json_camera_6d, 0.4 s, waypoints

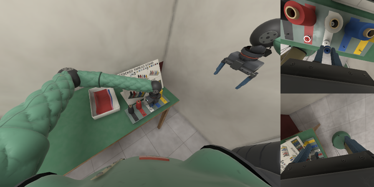R 451 -76 493, 0 64 77, 43 70 -57, 110. L 97 92 779, 0 64 77, 84 -42 35, 24. Base. Head -8 50. Camera 746, 0 -64 -77
{"right": {"position": [0.451, -0.076, 0.493], "rotation": [0.903, -0.332, 0.274, 0.430, 0.697, -0.574], "gripper": 0.110}, "left": {"position": [0.097, 0.092, 0.779], "rotation": [-0.550, -0.640, 0.536, 0.835, -0.422, 0.353], "gripper": 0.024}, "base": [0.000, 0.000, 0.000], "head": [-0.141, 0.872]}

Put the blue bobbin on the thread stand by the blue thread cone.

{"right": {"position": [0.451, -0.076, 0.493], "rotation": [0.903, -0.332, 0.274, 0.431, 0.697, -0.574], "gripper": 0.110}, "left": {"position": [0.158, 0.060, 0.805], "rotation": [-0.550, -0.642, 0.534, 0.835, -0.426, 0.348], "gripper": 0.019}, "base": [0.000, 0.000, 0.000], "head": [-0.141, 0.872]}
